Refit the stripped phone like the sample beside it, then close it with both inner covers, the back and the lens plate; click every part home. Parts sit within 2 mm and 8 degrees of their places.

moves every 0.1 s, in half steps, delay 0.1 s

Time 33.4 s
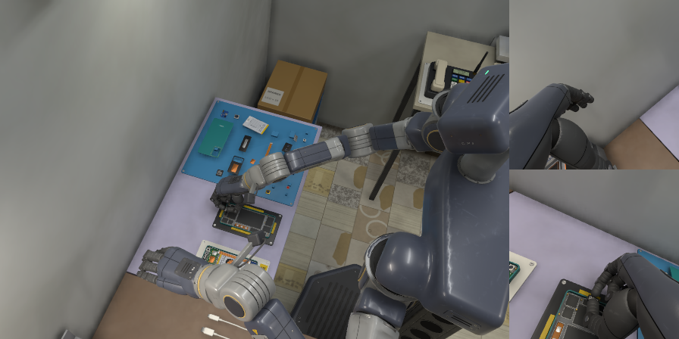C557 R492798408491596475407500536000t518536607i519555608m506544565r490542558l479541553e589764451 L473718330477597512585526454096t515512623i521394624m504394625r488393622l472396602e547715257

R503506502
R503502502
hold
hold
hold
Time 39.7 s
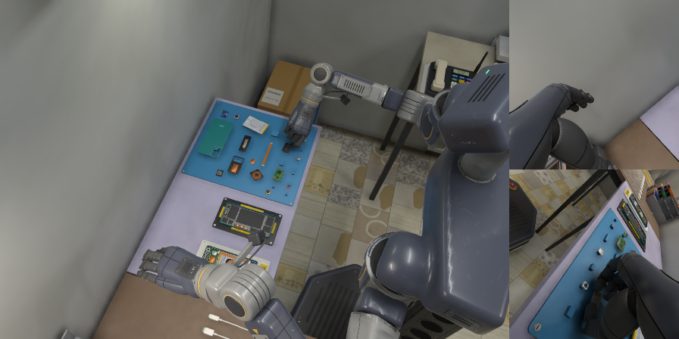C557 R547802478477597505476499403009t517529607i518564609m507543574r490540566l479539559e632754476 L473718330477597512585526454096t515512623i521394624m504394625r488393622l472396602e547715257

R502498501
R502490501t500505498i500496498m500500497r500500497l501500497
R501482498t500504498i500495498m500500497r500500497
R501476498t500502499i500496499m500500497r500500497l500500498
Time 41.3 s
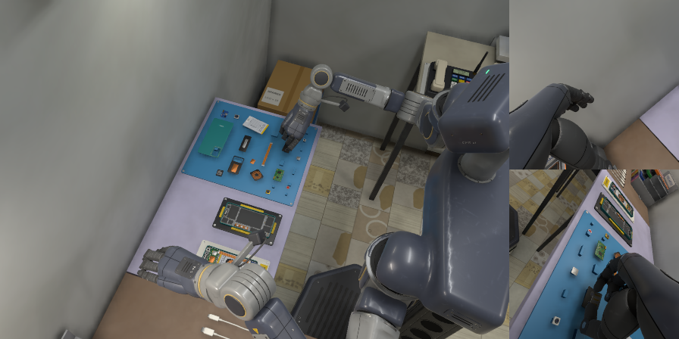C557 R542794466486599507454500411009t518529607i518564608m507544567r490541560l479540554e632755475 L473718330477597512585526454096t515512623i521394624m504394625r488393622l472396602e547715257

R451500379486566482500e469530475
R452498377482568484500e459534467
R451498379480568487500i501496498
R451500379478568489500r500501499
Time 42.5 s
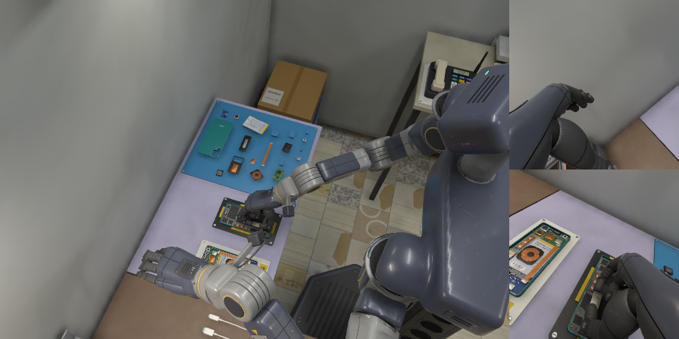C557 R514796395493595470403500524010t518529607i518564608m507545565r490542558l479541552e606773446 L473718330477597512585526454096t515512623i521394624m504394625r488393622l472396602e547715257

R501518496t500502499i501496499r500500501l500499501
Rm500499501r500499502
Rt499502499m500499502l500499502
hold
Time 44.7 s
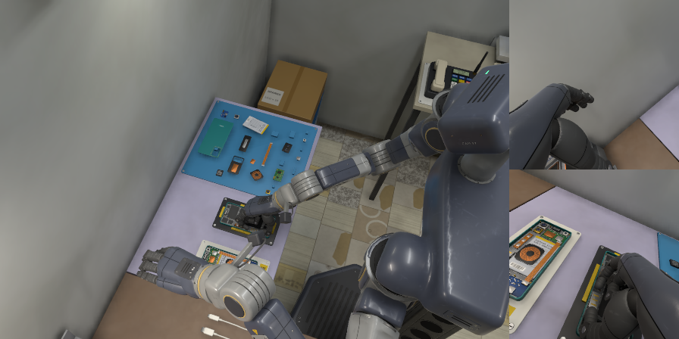C557 R513800393491594469404500529015t516525607i517568608m507544567r490541560l478540554e607775443 L473718330477597512585526454096t515512623i521394624m504394625r488393622l472396602e547715257

R519468524507496498500i501495499
R532462541512494494500t500503500e504494521
R543464557518492493500e513494527
R552478571522490491500t500502500e529498521
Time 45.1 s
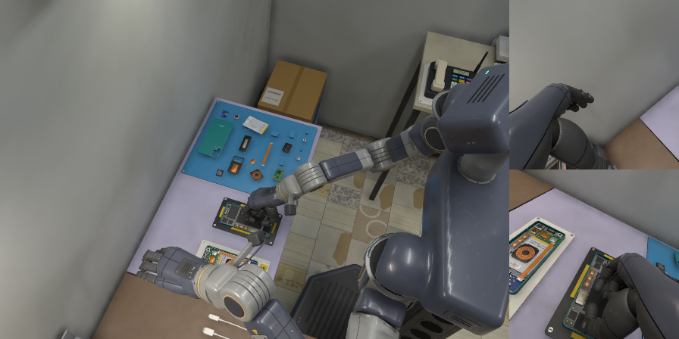C557 R517794398494596473404501526007t517530607i518562608m507544574r490540565l479539559e607774446 L473718330477597512585526454096t515512623i521394624m504394625r488393622l472396602e547715257

R560492580523490489500t500499499i500497499e544502515
R564500582524490491500t500501500i499500500e552504514
R562500581527488490500t500501499i500498499e553502512
R558500576524488491500t501501500i500501500e549498511
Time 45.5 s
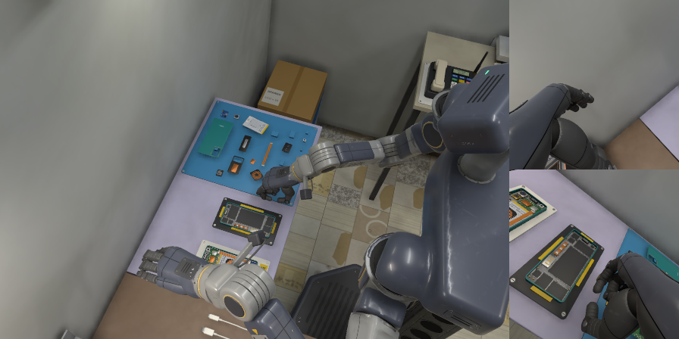C557 R529791416501599490402503520006t517531606i518561607m507544574r490540566l479539559e617774450 L473718330477597512585526454096t515512623i521394624m504394625r488393622l472396602e547715257

R551502565520490493500
R540506550516494495500t500500501i500501501
R528510533511496496500
R514508518507498498500
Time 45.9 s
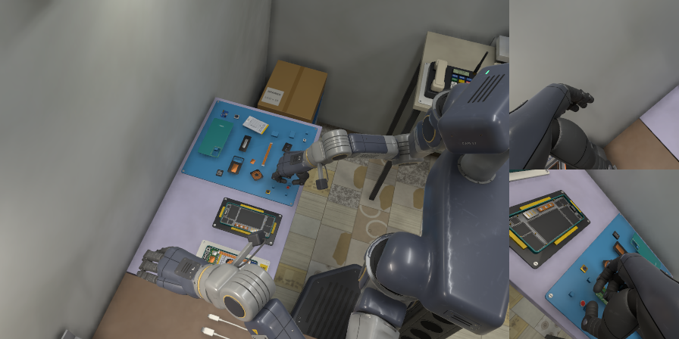C557 R540792430506600506401505513005t518532606i518561607m507544574r490540566l479539559e627774451 L473718330477597512585526454096t515512623i521394624m504394625r488393622l472396602e547715257

hold
hold
hold
R496514499464496508500e539494501
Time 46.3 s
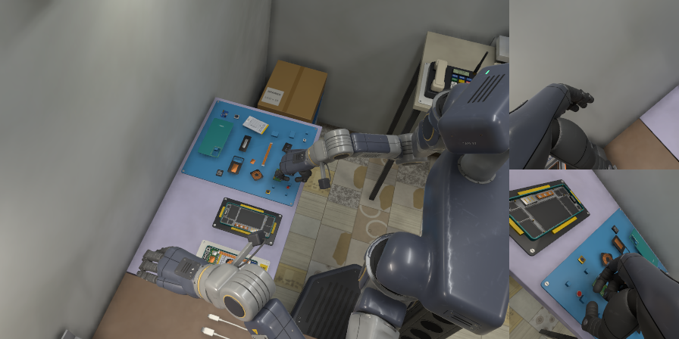C557 R541793433507599509401506512005t517532607i518562608m507544574r490540566l479539559e629774451 L473718330477597512585526454096t515512623i521394624m504394625r488393622l472396602e547715257

R490528497430492518500e570500480
R493528502441496516500e555508463
R496524502473500510500
R498524499
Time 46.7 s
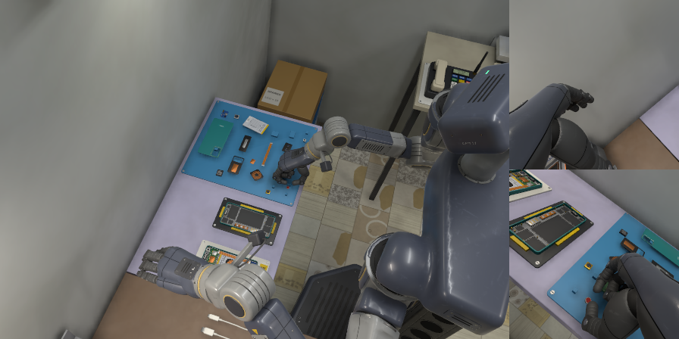C557 R540797431499597475400501508005t517532607i518562608m507544574r490540566l479539559e639774447 L473718330477597512585526454096t515512623i521394624m504394625r488393622l472396602e547715257

R500520500
R502514501
R504508501
hold
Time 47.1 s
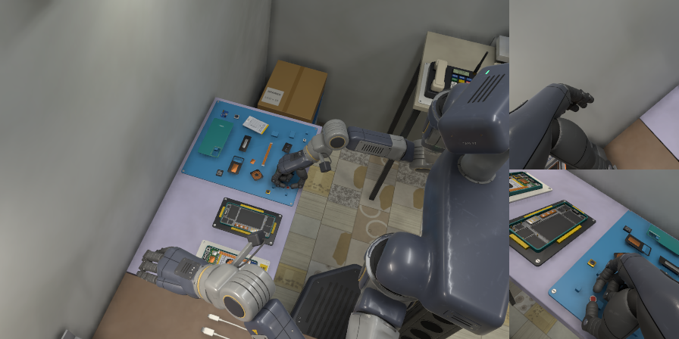C557 R539801431498596472400500508005t517532607i518562608m507544574r490540566l479539559e641774446 L473718330477597512585526454096t515512623i521394624m504394625r488393622l472396602e547715257

R502500501t500502500i500498500
Rt500505500i500495500
hold
Rt500499500i501495500
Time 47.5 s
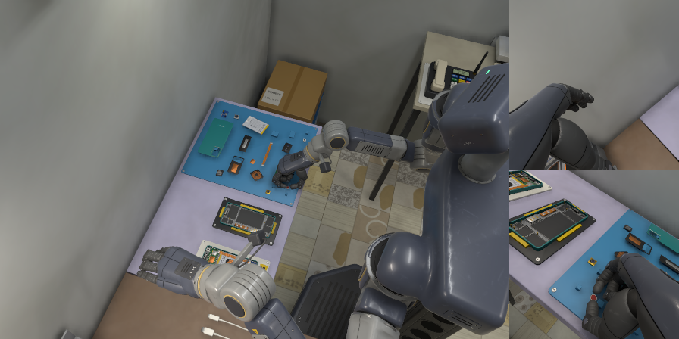C557 R539802431498596472400500508002t518534607i518559608m507544574r490540566l479539559e641774446 L473718330477597512585526454096t515512623i521394624m504394625r488393622l472396602e547715257

Rt500498499i501495500
Ri501495500
Rt500501499i500499499
Rt500505498i500499498m500500498r500500498l500500498
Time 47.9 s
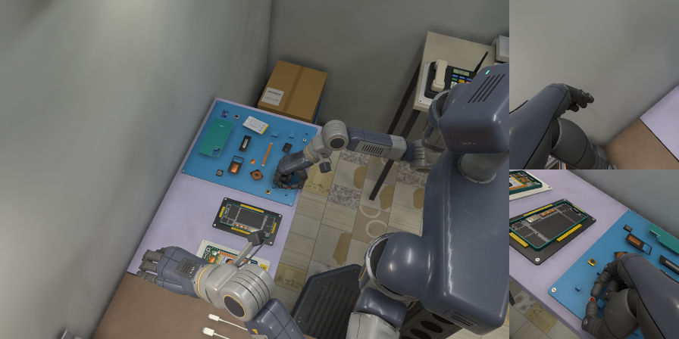C557 R539802431498596472400500508001t518532607i519554608m507544574r490540566l479539559e641775446 L473718330477597512585526454096t515512623i521394624m504394625r488393622l472396602e547715257

Rm500500497r500500497
R503496500i500497498m500500497l500500497
R502488501m500500497r500500497
R502480501t500502499m500500497r500500497l501501498
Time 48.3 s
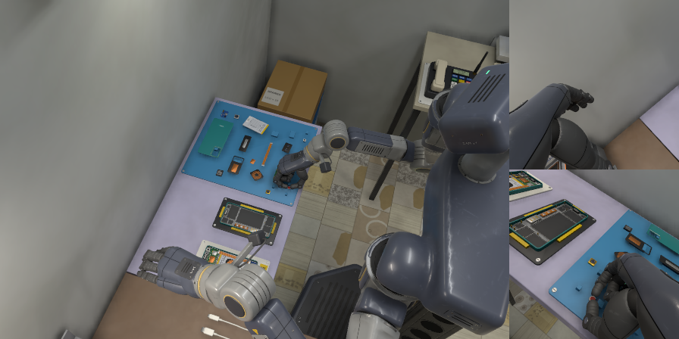C557 R539802431498596472400500508000t518534606i519555608m507544571r490540563l479539557e641775446 L473718330477597512585526454096t515512623i521394624m504394625r488393622l472396602e547715257

R503476500m500500497l500501498
R503480500r499501499
R503486500
hold
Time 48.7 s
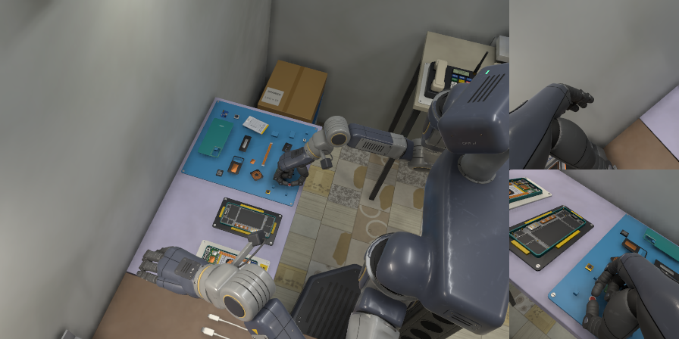C557 R539797431498596472400500508001t518534607i519555608m507544568r490541560l478540555e640774446 L473718330477597512585526454096t515512623i521394624m504394625r488393622l472396602e547715257

hold
hold
hold
R493488482
R483478460
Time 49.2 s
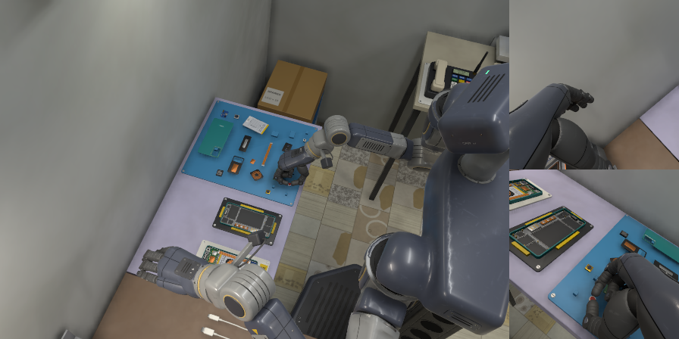C557 R539797431498596472400500508000t518534607i519555608m507544567r490541560l478540555e640774447 L473718330477597512585526454096t515512623i521394624m504394625r488393622l472396602e547715257

R470484433500498500500
R459494415e440506500
R453500403500498500500e426498515
R452500397e417492518
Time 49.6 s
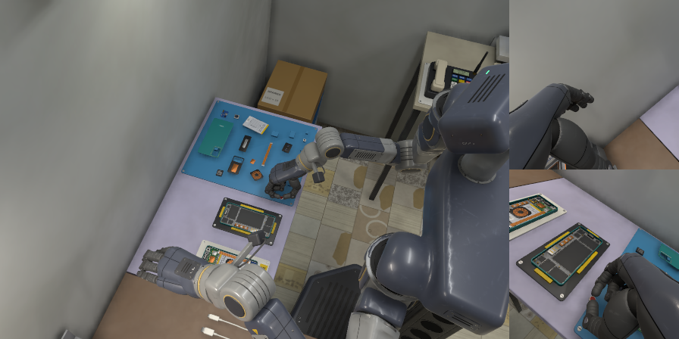C557 R531794415499596472400501507000t518534607i519555608m507544567r490541560l478540555e629776446 L473718330477597512585526454096t515512623i521394624m504394625r488393622l472396602e547715257

R456502405500498503500e420490510
R464504418500496503500t500503499
R474514441t500504498r500500499
R485524464i501496498m500500499r500501499l500500499
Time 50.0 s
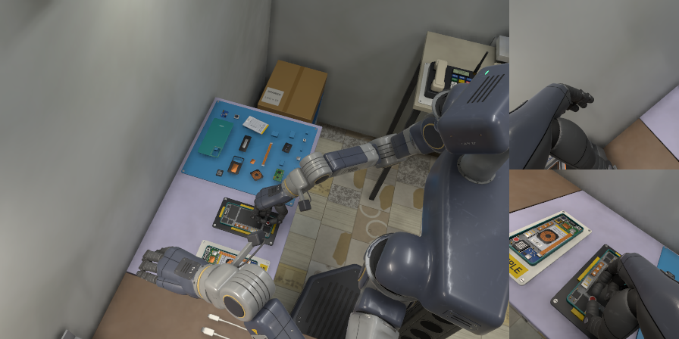C557 R521795395499596473400500504000t518534607i519555608m507544567r490541560l478540555e612774449 L473718330477597512585526454096t515512623i521394624m504394625r488393622l472396602e547715257

R495524484m500500498r500501498
R501518496t500503499i501497499m500500499r500501499
Rl501500500
Rm500500501r500499501l501500501
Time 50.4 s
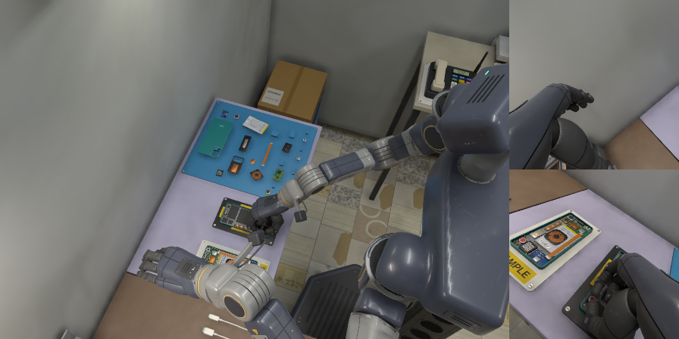C557 R520800392499596473400500504000t517534607i519555608m507544566r490542559l478540554e609774447 L473718330477597512585526454096t515512623i521394624m504394625r488393622l472396602e547715257

Rm500500502
R503500500
hold
R502502501
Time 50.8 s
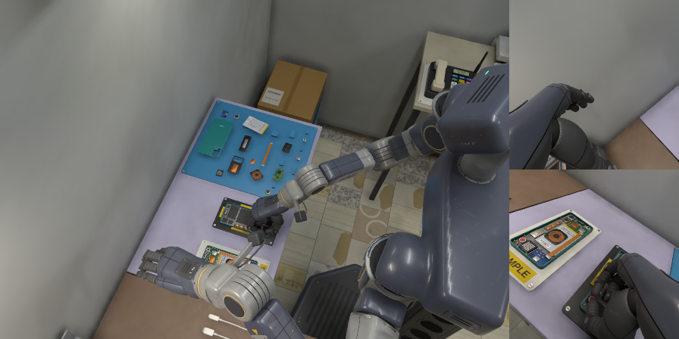C557 R520800392499596473400500504000t517534607i519555608m507544568r490541560l479540554e610774447 L473718330477597512585526454096t515512623i521394624m504394625r488393622l472396602e547715257

R502502501
R503502502
Rt500502499r500500501
Rt500501500i500499500r500500501
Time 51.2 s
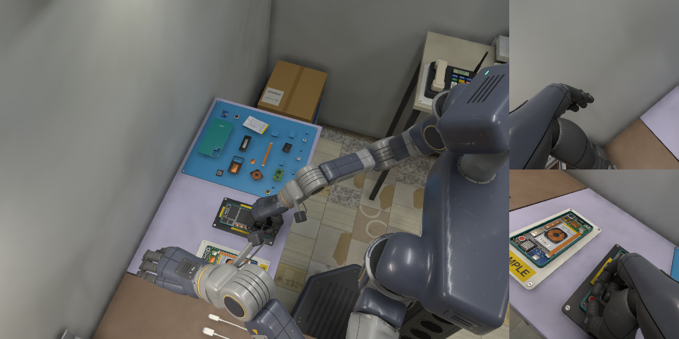C557 R520801392499596473400500504000t517534607i519555608m507544568r490541560l479540554e610774447 L473718330477597512585526454096t515512623i521394624m504394625r488393622l472396602e547715257

R503498500t500499500i500501500r500500499
Rt500498500i500502500r500500499
Rt500496500i500504500
Rt500499500i499505500m500500502r500500502l500500502
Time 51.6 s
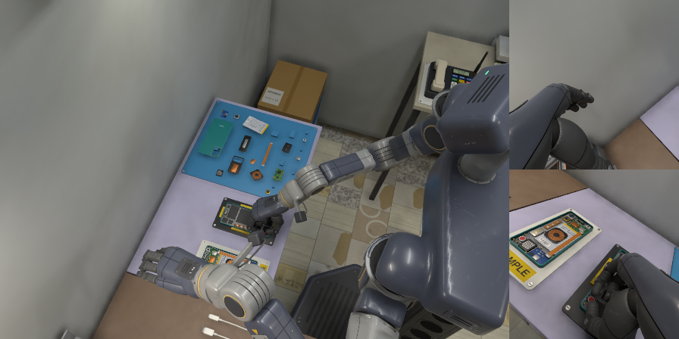C557 R520801392499596473400500504001t517533607i519556608m507544568r490541560l479540555e610774447 L473718330477597512585526454096t515512623i521394624m504394625r488393622l472396602e547715257

hold
Rt500501500
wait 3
R502492501
R503484502i500501500
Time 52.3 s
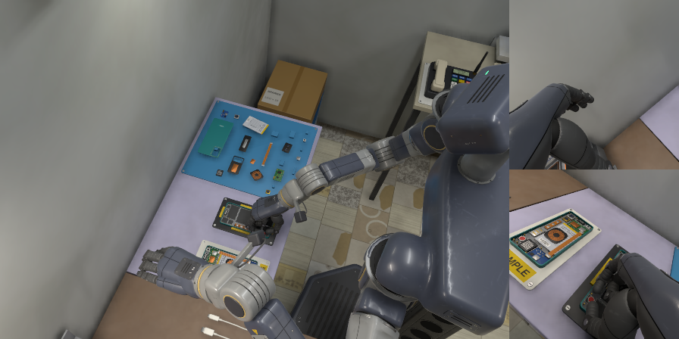C557 R520801392499596473400500504004t517532607i518560608m507544570r490541562l478540556e610774447 L473718330477597512585526454096t515512623i521394624m504394625r488393622l472396602e547715257

R508476513500494500500m500500502r500499502l500499501
R513468530500488500500t500501500m499500503r500499503l500500501
R521464553500478500500m499500503l500500502e516484539
R530468574500468500500i500499500m500500502r500500502e526478552
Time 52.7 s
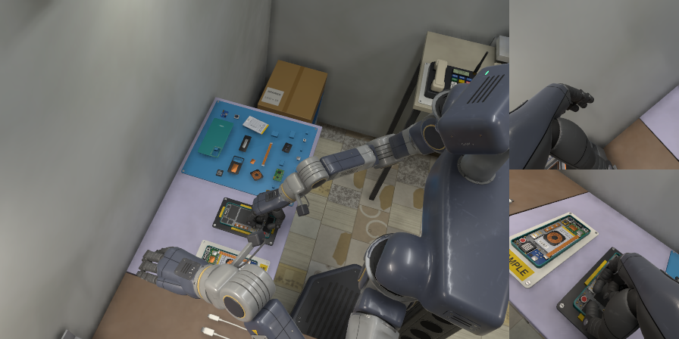C557 R521796395500596473400500500005t517533607i518561608m507544572r490540563l478540557e610773449 L473718330477597512585526454096t515512623i521394624m504394625r488393622l472396602e547715257

R536480592500460500500e539476554
R541492603498456499500m500500501r500500501e542474554
R543500609498454499500l501499501e538468553
R543500609500452500500
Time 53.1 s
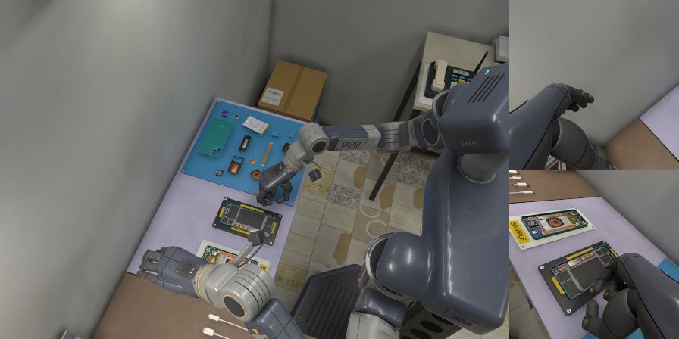C557 R528791414508596474404500472003t517533607i518561608m506544573r490540565l478540559e618768460 L473718330477597512585526454096t515512623i521394624m504394625r488393622l472396602e547715257

R543498607500452500500
R543498607500452500500
R542500608500452500500
R543500607500452500500
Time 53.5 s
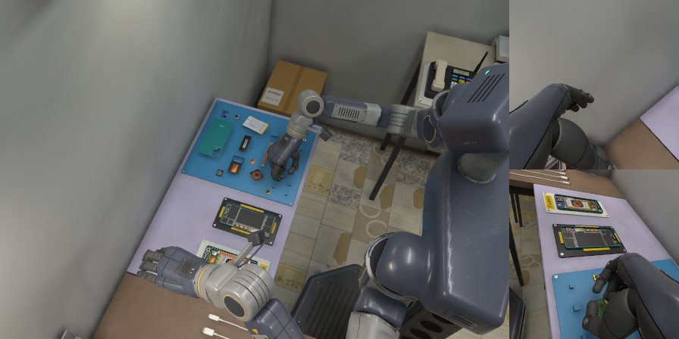C557 R538791439516596478420500440003t517534607i518560608m506544574r490540566l479539559e623761470 L473718330477597512585526454096t515512623i521394624m504394625r488393622l472396602e547715257

R543498607500452500500e483452542
R542498604501454498500e479448542
R540500597501456498500e475452534
R536500586500460500500e474458525
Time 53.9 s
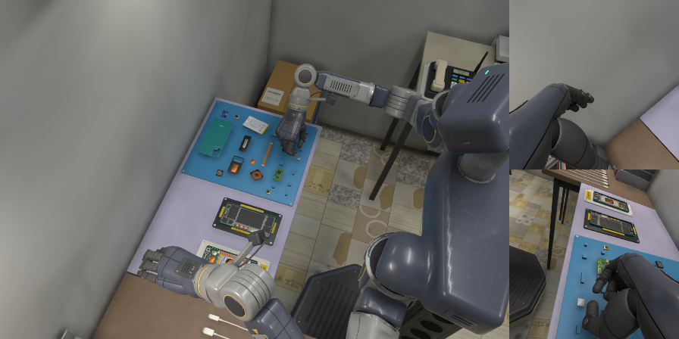C557 R547791463523596485446500416003t517534607i518560608m506544574r490540566l479539559e621751479 L473718330477597512585526454096t515512623i521394624m504394625r488393622l472396602e547715257

R527502565500470500500e477466518
R519504544502480501500
R511504523502488501500
hold
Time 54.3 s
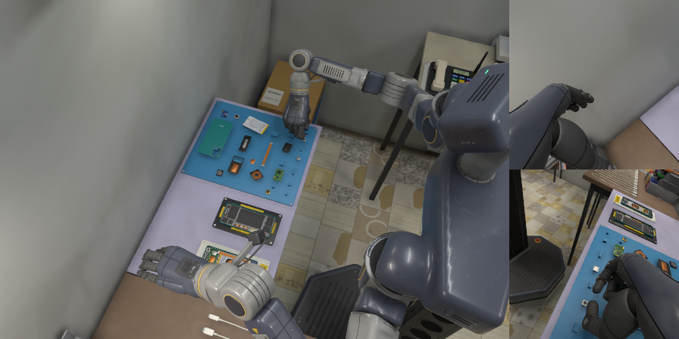C557 R553792477526596490466499406003t517534607i518560608m506544574r490540566l479539559e617744483 L473718330477597512585526454096t515512623i521394624m504394625r488393622l472396602e547715257

R503500500501500498500
hold
R501500498
R503514490
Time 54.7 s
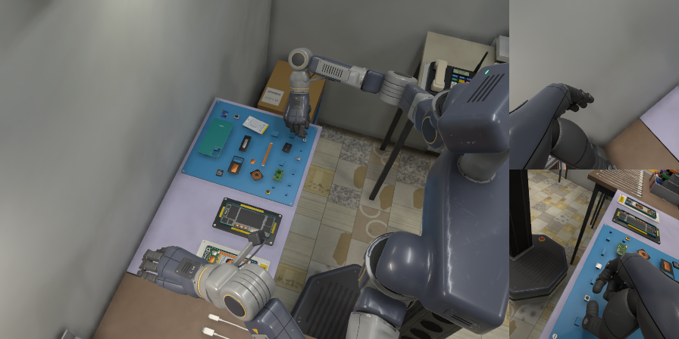C557 R554792479526596491469500405003t517534607i518560608m506544574r490540566l479539559e616743483 L473718330477597512585526454096t515512623i521394624m504394625r488393622l472396602e547715257

R503530480
R504534485
R502528494
R501520498
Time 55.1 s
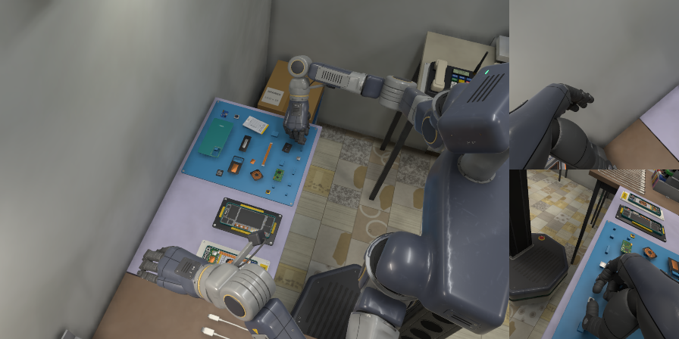C557 R554798476526596491469500405003t517534607i518560608m506544574r490540566l479539559e616746482 L473718330477597512585526454096t515512623i521394624m504394625r488393622l472396602e547715257

R503512500
R503506500
hold
hold
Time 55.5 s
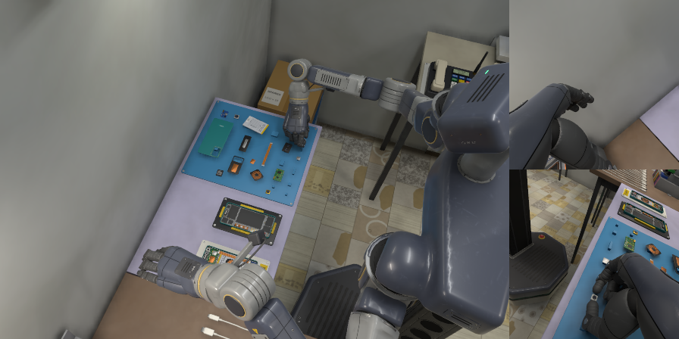C557 R554801476526596491469500405003t517534607i518560608m506544574r490540566l479539559e616747481 L473718330477597512585526454096t515512623i521394624m504394625r488393622l472396602e547715257

Rt500503500i500496500
Rt500504500i500495500
Ri500494500
Ri501494500
Rt500499499i500498499
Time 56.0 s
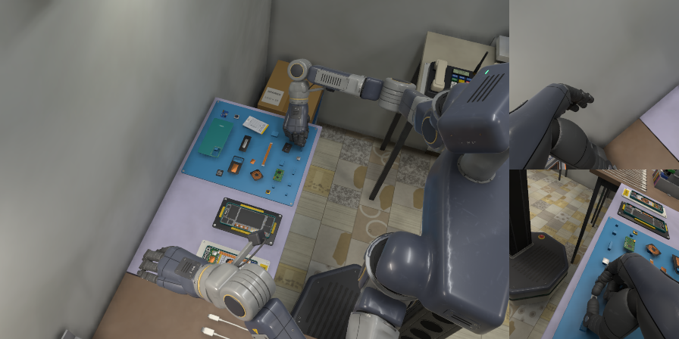C557 R554801476526596491469500405000t517536607i518556609m506544574r490540566l479539559e616747481 L473718330477597512585526454096t515512623i521394624m504394625r488393622l472396602e547715257

Rt501501498i501497497m500500498r500500498l500501498
Rt501502497m500500497r500500497l501500497
R503494500t501504498i501496498m500500497
R503486500t500503499m500500497r500500497l500500498
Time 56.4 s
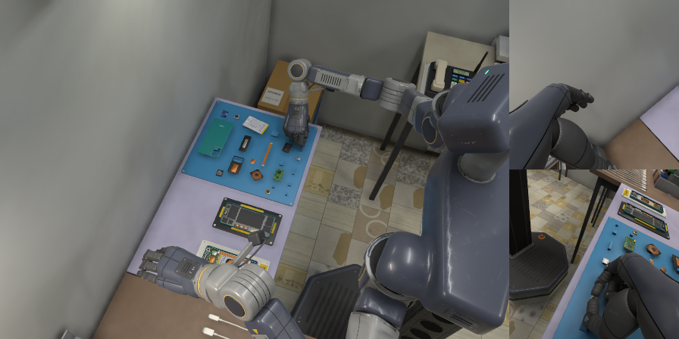C557 R554801476526596492469500405000t518536606i519554607m506544572r490540564l479539558e616747481 L473718330477597512585526454096t515512623i521394624m504394625r488393622l472396602e547715257

R500478500t500502500i500498500m500500497r500500497l500500498
R500476500t500502499i500499500m500500497r500501498l500501498
R503480500
R503488500
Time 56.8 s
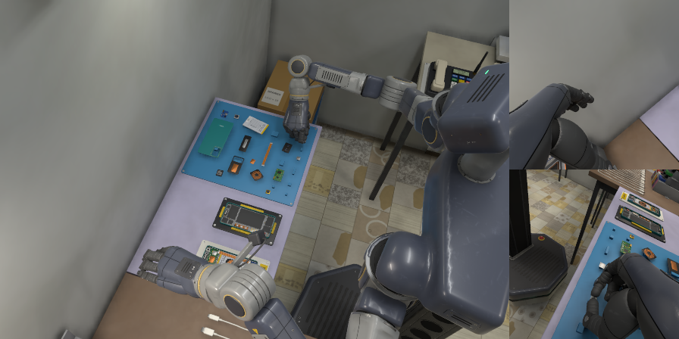C557 R554796476526596491469500405000t518536606i519554608m506544568r490540561l479540555e616746482 L473718330477597512585526454096t515512623i521394624m504394625r488393622l472396602e547715257

R503494500
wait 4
R501500498
hold
R501500498
hold
hold
R488494483500500503500
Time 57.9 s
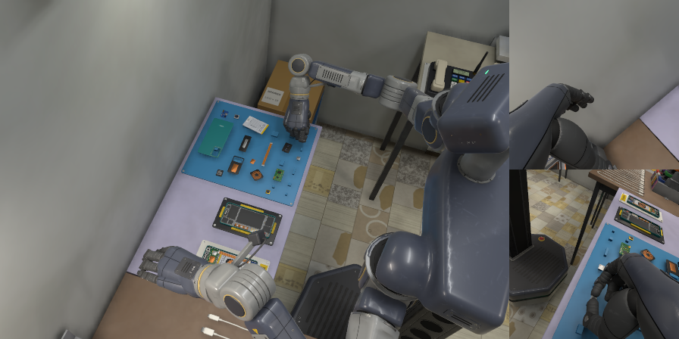C557 R554795476526596491469500405000t518536606i519554608m506544568r490541561l479540555e617746482 L473718330477597512585526454096t515512623i521394624m504394625r488393622l472396602e547715257

R469490465502498504500e481498498
R450494443502496507500e468498496
R435498427503496510500
R423498416503496510500
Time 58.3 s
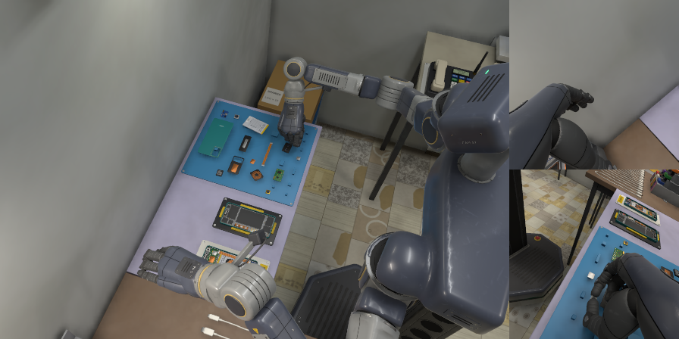C557 R547794469523597493471500404000t518536606i519554608m506544567r490541561l479540555e613746481 L473718330477597512585526454096t515512623i521394624m504394625r488393622l472396602e547715257

R418498409502496511500
R416498408503496512500e435496477
R416498408503496512500e430492473
R416498408503496512500t500504498i500498500e427490468
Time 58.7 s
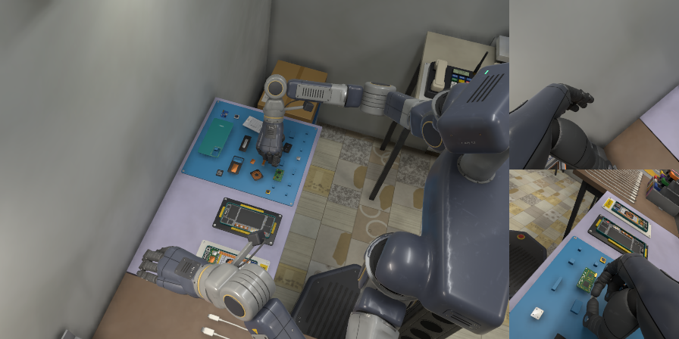C557 R531794452517598495474500404000t518536606i519554608m506544567r490541561l479540555e600747476 L473718330477597512585526454096t515512623i521394624m504394625r488393622l472396602e547715257

R416500408503496512500r500501499e424488461
R415498410502496514500t500505498i500497499m500500499l500500499e425484454
R417498411502496514500m500500498r499501498l500501499e425482447
R428500422502496511500t501505497m500501498l500501498e433482446
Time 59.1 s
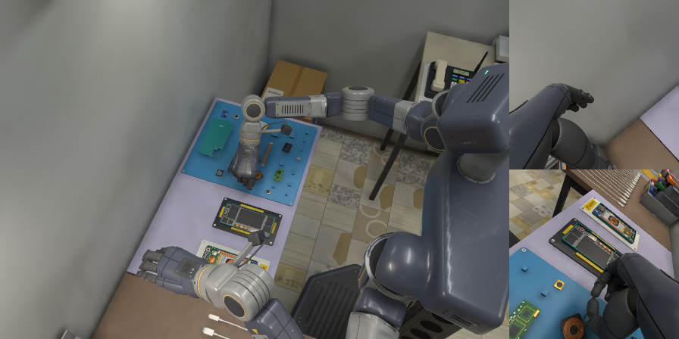C557 R509794429508600498477500403000t518536606i519554608m506544567r490541560l479540554e583744468 L473718330477597512585526454096t515512623i521394624m504394625r488393622l472396602e547715257

R441504436500496510500r500501498e445486449
R459514455501498508500
R477524473
R490522490500500503500t500504498
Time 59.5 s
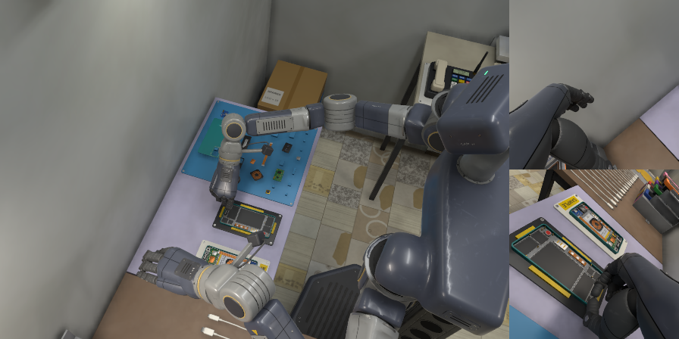C557 R495796414502600500480500402000t518536607i519554608m506545565r490542558l478541552e571741457 L473718330477597512585526454096t515512623i521394624m504394625r488393622l472396602e547715257

R500516497t500503498i500498499r500500501l500500501
R502508501m500499501r500499501l500499501
Rm500499502r500499502l500499502
Rt500504498
